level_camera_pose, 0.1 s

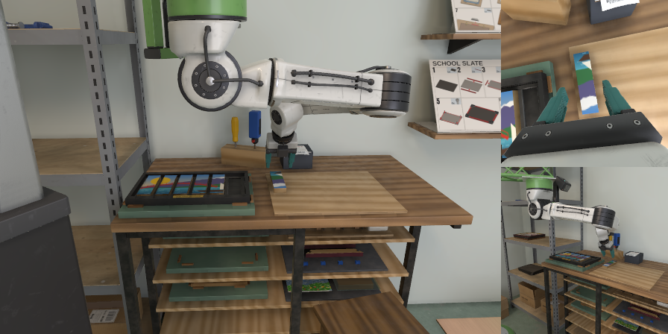R 96 387 1128, -3 86 50, 100 1 4, 66. Base. Camera 1335, 0 34 94, 100 0 0
R524597532497586550600501504066 B500500500

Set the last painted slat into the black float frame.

R524598532498587550600500504066
